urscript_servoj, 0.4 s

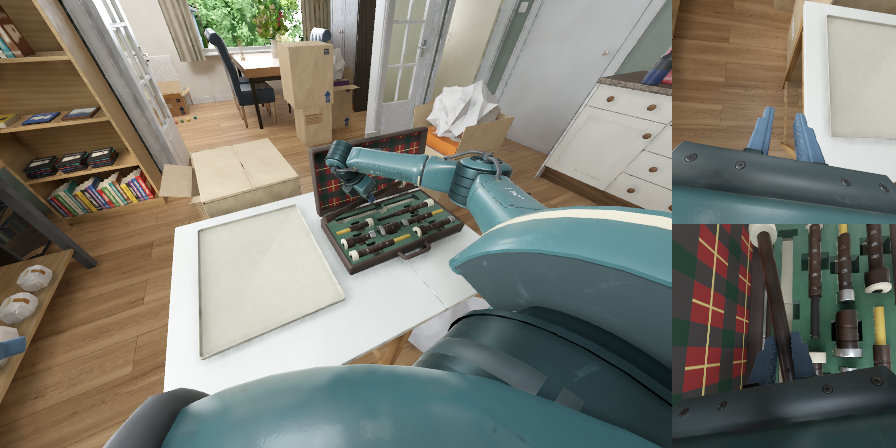R joints 68 52 -76 78 -134 98 112, 526 -468 105, 2 -56 -83, -100 -5 1, 19. L joints 28 65 -19 135 -119 81 32, 432 257 219, 58 -19 -79, -32 -95 -1, 25. Torso joints 356. Base. Head -35 43. Camera 98 -47 539, 60 -41 -68, -57 -82 0
servoj([1.1948, 0.9068, -1.3184, 1.3665, -2.3320, 1.7130, 1.9489]) # right
rq_move(212) # right
servoj([0.4882, 1.1391, -0.3344, 2.3571, -2.0775, 1.4179, 0.5534]) # left
rq_move(196) # left
set_torso([0.356])
set_base([0.000, 0.000, 0.0000])
set_head([-0.6029, 0.7499])

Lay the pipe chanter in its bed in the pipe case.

servoj([1.1638, 0.8625, -1.3075, 1.0857, -2.3422, 1.6278, 1.9585]) # right
rq_move(226) # right
servoj([0.4858, 1.1410, -0.3327, 2.3573, -2.0764, 1.4157, 0.5530]) # left
set_base([0.000, 0.000, -0.0001])
